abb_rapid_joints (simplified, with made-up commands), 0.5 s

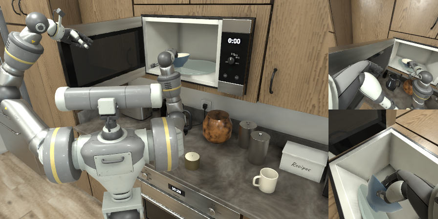R joints 70 16 -5 106 -5 -95 -1, 609 -301 588, 63 -36 -69, 72 -8 69, 0, tips 18 38 103, 20 52 105, 5 43 104, -10 43 101, -22 47 92. L joints 125 43 -50 96 -74 90 -91, 366 84 746, 0 -77 -63, -100 1 -1, 81, tips 13 10 103, 18 -89 104, 3 -89 105, -11 -90 102, -24 -88 86. Torso joints 370. Camera -664 -98 930, 89 -11 -45, -14 -99 -4
T_ROB_R: MoveAbsJ [69.6,15.8,-5.2,105.8,-4.9,-94.6,-1.4], v10, fine, tool0;
T_ROB_R: g_MoveTo 0.0;
T_ROB_R: Set_thumb [17.6,37.9,103.1];
T_ROB_R: Set_index [19.6,52.2,104.7];
T_ROB_R: Set_middle [5.3,42.8,104.5];
T_ROB_R: Set_ring [-10.2,43.1,101.0];
T_ROB_R: Set_little [-22.3,47.2,91.9];
T_ROB_L: MoveAbsJ [124.9,42.9,-50.3,96.1,-73.9,89.6,-90.6], v10, fine, tool0;
T_ROB_L: g_MoveTo 80.6;
T_ROB_L: Set_thumb [12.6,10.3,103.3];
T_ROB_L: Set_index [17.8,-89.0,104.3];
T_ROB_L: Set_middle [3.3,-89.5,105.3];
T_ROB_L: Set_ring [-10.6,-90.1,102.1];
T_ROB_L: Set_little [-23.6,-87.9,85.7];
Set_torso [369.9];

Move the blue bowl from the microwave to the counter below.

T_ROB_R: MoveAbsJ [64.7,13.5,-3.2,123.0,14.6,-103.6,-3.4], v300, fine, tool0;
T_ROB_R: Set_thumb [9.5,66.9,85.1];
T_ROB_R: Set_index [17.3,35.2,96.9];
T_ROB_R: Set_middle [4.4,32.2,96.9];
T_ROB_R: Set_ring [-9.3,38.7,98.9];
T_ROB_R: Set_little [-21.3,44.2,90.9];
T_ROB_L: MoveAbsJ [124.9,43.0,-50.3,96.3,-73.9,89.6,-90.5], v10, fine, tool0;
